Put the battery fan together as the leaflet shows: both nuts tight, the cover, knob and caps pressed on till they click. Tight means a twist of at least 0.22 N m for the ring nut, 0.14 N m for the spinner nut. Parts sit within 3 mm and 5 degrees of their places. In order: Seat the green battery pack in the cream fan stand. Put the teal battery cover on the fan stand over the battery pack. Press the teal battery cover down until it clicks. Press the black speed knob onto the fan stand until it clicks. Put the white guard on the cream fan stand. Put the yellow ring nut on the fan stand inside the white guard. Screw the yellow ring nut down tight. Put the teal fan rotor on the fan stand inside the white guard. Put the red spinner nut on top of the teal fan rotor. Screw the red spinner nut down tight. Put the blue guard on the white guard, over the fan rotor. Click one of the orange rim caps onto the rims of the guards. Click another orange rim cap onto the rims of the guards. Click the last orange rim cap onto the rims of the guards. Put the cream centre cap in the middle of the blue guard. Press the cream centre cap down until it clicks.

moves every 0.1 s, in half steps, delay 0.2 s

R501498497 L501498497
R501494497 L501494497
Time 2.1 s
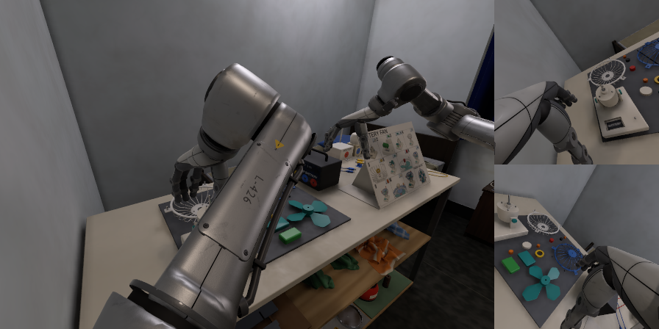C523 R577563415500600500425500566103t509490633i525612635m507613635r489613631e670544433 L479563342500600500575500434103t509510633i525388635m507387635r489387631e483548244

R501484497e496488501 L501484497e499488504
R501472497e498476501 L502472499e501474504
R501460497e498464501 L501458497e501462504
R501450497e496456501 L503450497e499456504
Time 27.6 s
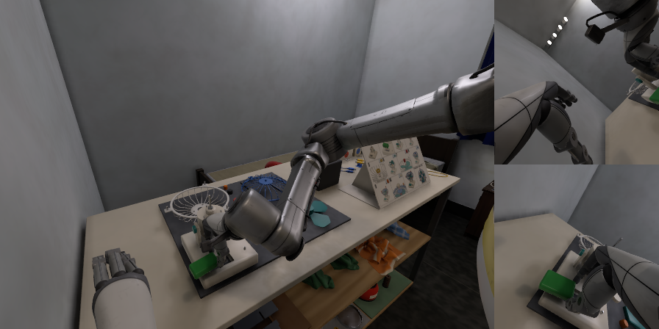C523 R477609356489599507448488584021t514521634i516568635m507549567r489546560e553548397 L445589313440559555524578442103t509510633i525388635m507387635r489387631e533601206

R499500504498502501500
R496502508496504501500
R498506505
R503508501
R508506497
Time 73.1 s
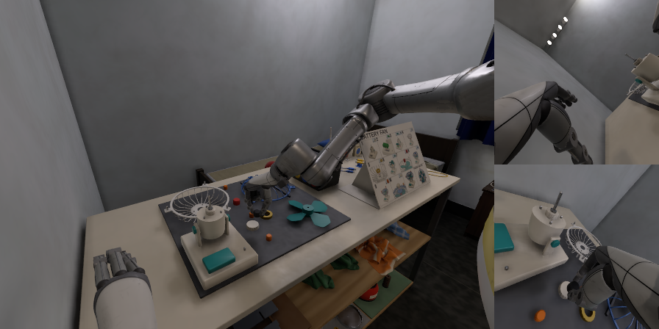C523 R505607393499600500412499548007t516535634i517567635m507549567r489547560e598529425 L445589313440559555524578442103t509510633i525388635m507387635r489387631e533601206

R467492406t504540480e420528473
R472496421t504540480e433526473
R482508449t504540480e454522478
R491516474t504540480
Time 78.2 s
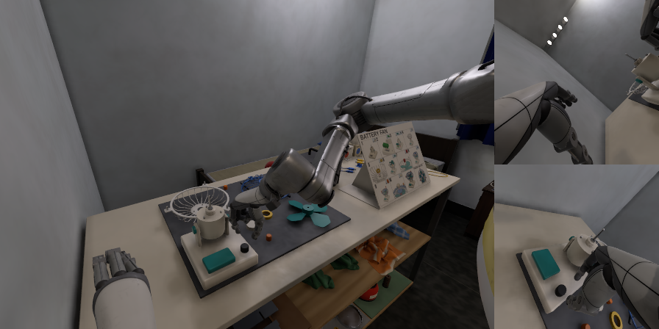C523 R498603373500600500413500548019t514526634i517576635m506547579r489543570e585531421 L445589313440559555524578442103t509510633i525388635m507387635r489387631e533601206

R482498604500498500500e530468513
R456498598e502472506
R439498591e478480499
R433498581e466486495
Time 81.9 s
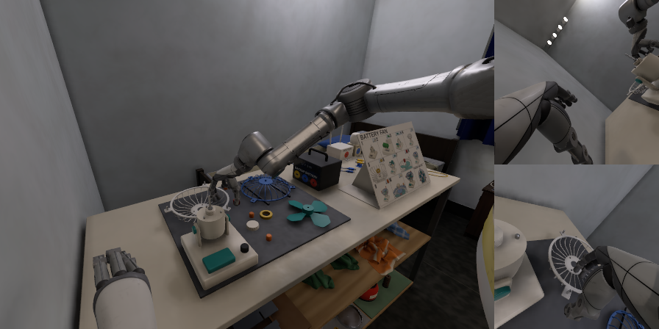C523 R479607415500600500412500548059t513514634i526592635m507587635r489543571e583525422 L445589313440559555524578442103t509510633i525388635m507387635r489387631e533601206

Rt500502500i500499500
Rt501514498i499495499m500493498r500500498
Rt500501500i500498500m500499500r500500501
R501500497t500507499i500495500m500495499r500500499
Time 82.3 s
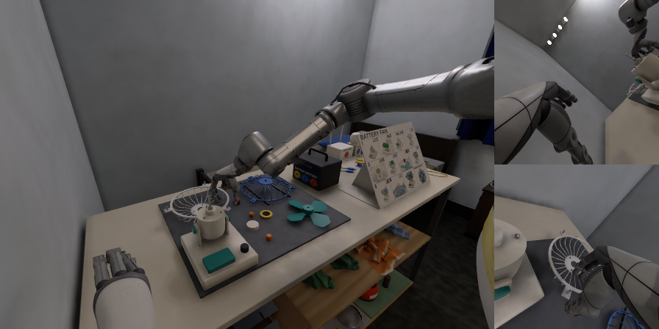C523 R479607415500600500412500548046t514521634i525584635m507582635r489543571e583525422 L445589313440559555524578442103t509510633i525388635m507387635r489387631e533601206

R501516497t500498501i501500501m500500501r500500501
R502532499t500500501i500497500m500499500
R502534499t501510498i499494499m500495499r500500499
R500526500t500500499i500498500m500499500r500500501
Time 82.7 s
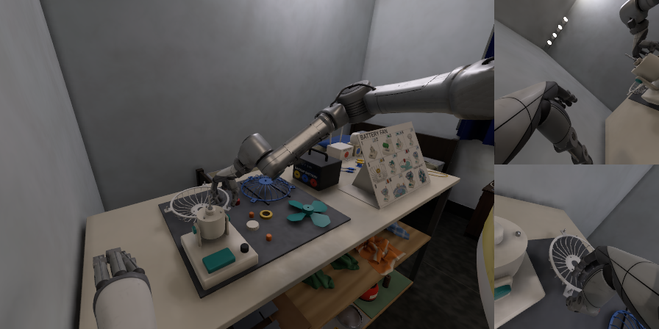C523 R479609415500600500412500548040t514523634i526581636m507579635r489543571e583526422 L445589313440559555524578442103t509510633i525388635m507387635r489387631e533601206

R501514497t500497500m500501501r500500501
Rr500500501
R502498499501500502500
Rt500501500i500498500m500498500
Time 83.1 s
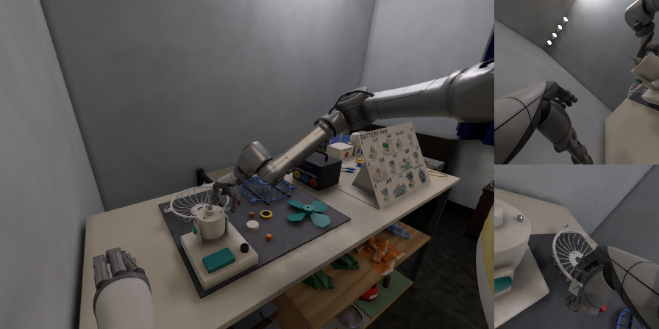C523 R479614415500600500412500548039t514523634i526578636m507578635r489543572e583530421 L445589313440559555524578442103t509510633i525388635m507387635r489387631e533601206

Rt501505500i500495500m500495500
Ri500495500m500495500
Rt501504500i500494500m500495500
Rt500503501i500494500m500495500
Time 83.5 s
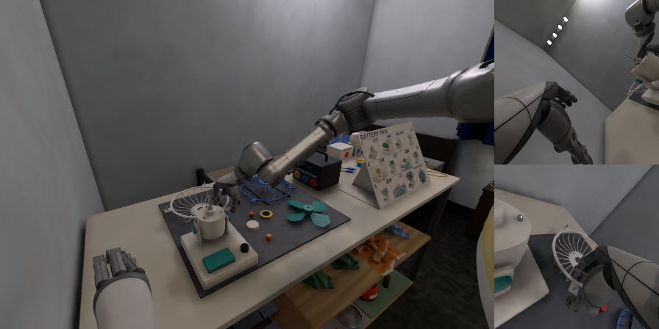C523 R479614415500600500412500548031t515527634i526574636m507574635r489543572e583531421 L445589313440559555524578442103t509510633i525388635m507387635r489387631e533601206

Rt500503501i500494500m500495500
Rt500501500i500498500m500499500
Rt501514496i499494498m500495497r500500498
Rt503528490i498488495m500489494r500500497
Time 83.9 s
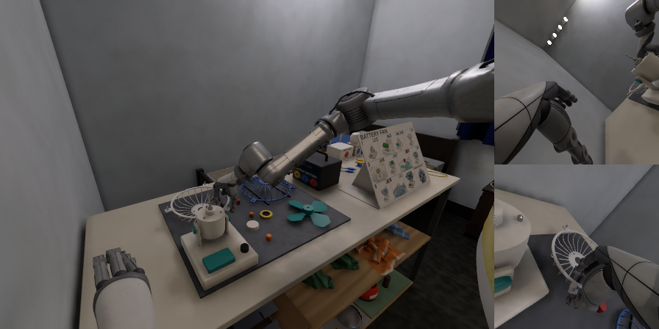C523 R479614415500600500412500548027t515527635i526570636m507570636r489543572e583531421 L445589313440559555524578442103t509510633i525388635m507387635r489387631e533601206

Rt504535486i497483494m499484493r500500497
R501494497t503533487r500500497
R501476497t503533487i498481494m499483493r500500497
R500458500t503533487r500500497e498466507
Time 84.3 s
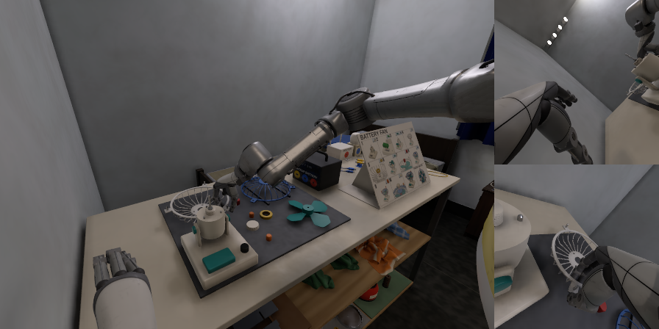C523 R479614415500600500412500548023t515531634i525570635m507570635r489543568e583531421 L445589313440559555524578442103t509510633i525388635m507387635r489387631e533601206

R500456500t503532487r500500497
R502464499t503532487i497480493m499481492r500501497
R501476497t503532487r500501497
Rt503532487
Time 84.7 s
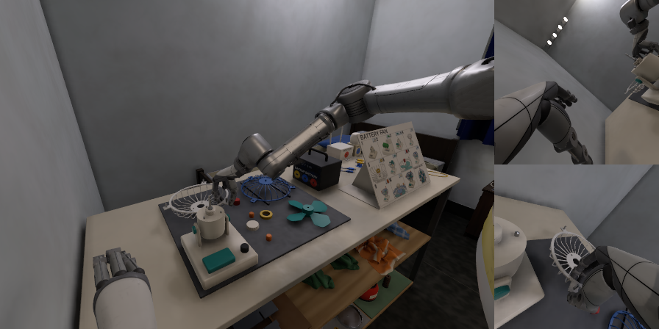C523 R479607415500600500412500548023t515531634i527570636m507571636r489544564e583525422 L445589313440559555524578442103t509510633i525388635m507387635r489387631e533601206

R502496499t503532487r500501498
Rt503532487
R502492499t503532487r499501499
R501466497t503532487r499502499
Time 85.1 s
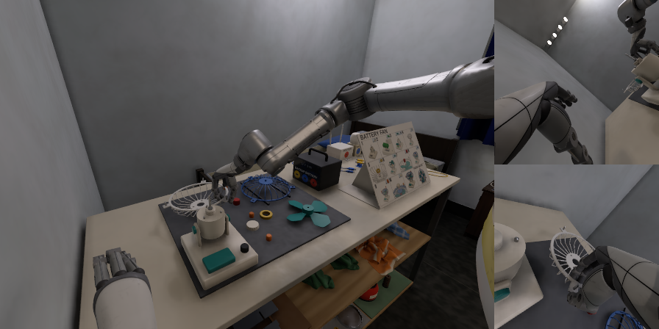C523 R479605415500600500412500548023t515531634i527570636m508571636r489545561e583524422 L445589313440559555524578442103t509510633i525388635m507387635r489387631e533601206

R501434497t503532487
R502406499t503532487e505438509
R503392497t503532487e507424508
R507388491501496502500t503532487e513422508
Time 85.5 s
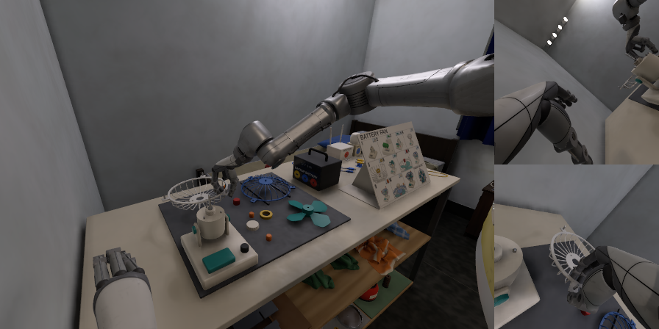C523 R479597415500600500412500548023t515531634i527570636m508571636r488547560e584520423 L445589313440559555524578442103t509510633i525388635m507387635r489387631e533601206

R514392478501490502500t503532487
R525406462501484502500t503532488
R538424444503478503500t503532488
R550448425504470505500t504532487
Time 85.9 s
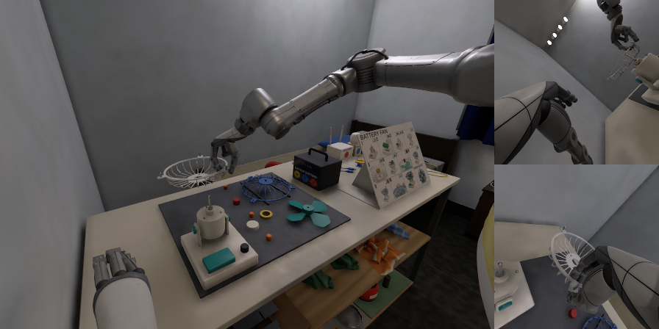C523 R481574412499600500410499544023t515531633i527570636m508571636r488547560e588504425 L445589313440559555524578442103t509510633i525388635m507387635r489387631e534601206

R556466412502464506500t504532487
R560480407502462506500t504532487e544488504
R560488407502462506500t504532487e537492502
R552494420502466506500t504532487e533498503
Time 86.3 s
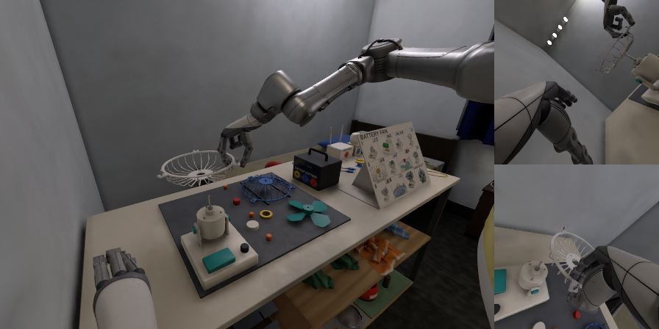C523 R493564394494600503402494519023t515531634i527570636m508571636r488547560e599496427 L445589313440559555524578442103t509510633i525388635m507387635r489387631e533601206

R541498437499474504500t504532487
R525516462499484503500t504532487
R511532483t504532487
R502544495t504532487
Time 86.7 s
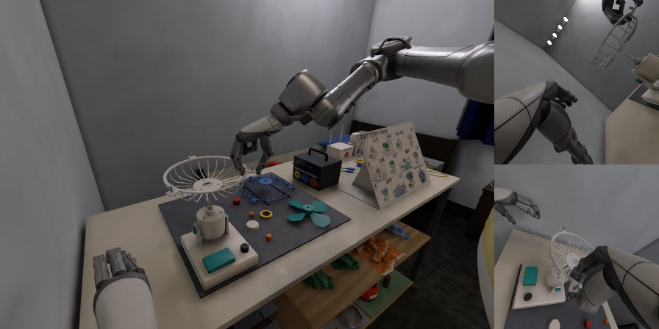C523 R501563381491600502400491501023t515531633i527570636m508571636r488547560e604496427 L445589313440559555524578442103t509510633i525388635m507387635r489387631e533601206

R501548497t504532487
R503546497t504532487
R503538497t504532487
R501522497t504532487
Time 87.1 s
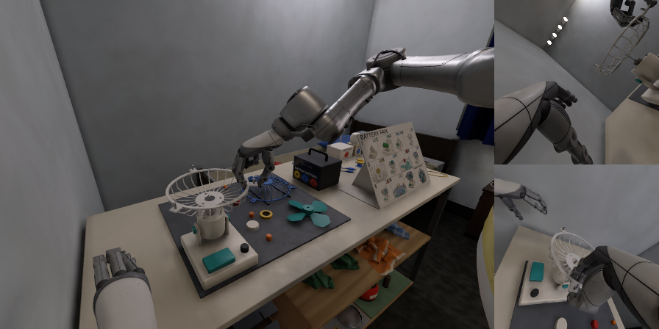C523 R502574380491600502400491499023t515531633i527570636m508571636r488547560e604506428 L445589313440559555524578442103t509510633i525388635m507387635r489387631e533601206

Rt504532487
Rt504532487
Rt504532488
R502498499t504532488
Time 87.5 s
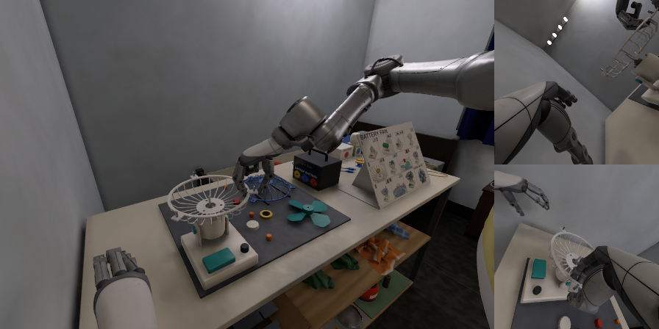C523 R502577380491600502400491499023t515531633i527570636m508571636r488547560e603508428 L445589313440559555524578442103t509510633i525388635m507387635r489387631e533601206

R501502497t504532487
R499506498499498503500t504532487
R499508498t504532487
R501510497t504532488
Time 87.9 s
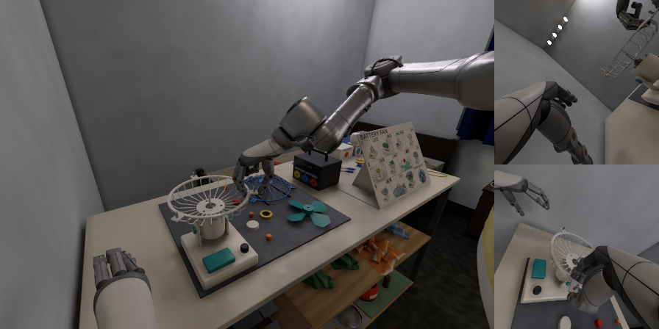C523 R501578380491600501400491499023t515531633i527570636m508571636r488547560e604509428 L445589313440559555524578442103t509510633i525388635m507387635r489387631e533601206

R501514497t504532488
R502516499t504532488
R502516499t504532487
R501514497500500500500t505533487
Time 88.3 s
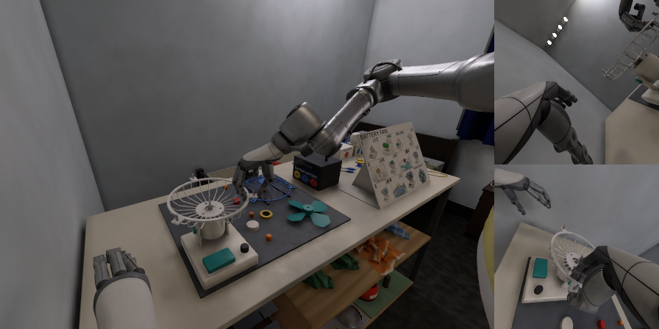C523 R501581380490600501400490499023t515531634i527570636m508570636r488547560e604511428 L445589313440559555524578442103t509510633i525388635m507387635r489387631e533601206

R501506497t505533487
R501500497t505533487
Rt505533487
Rt505532487
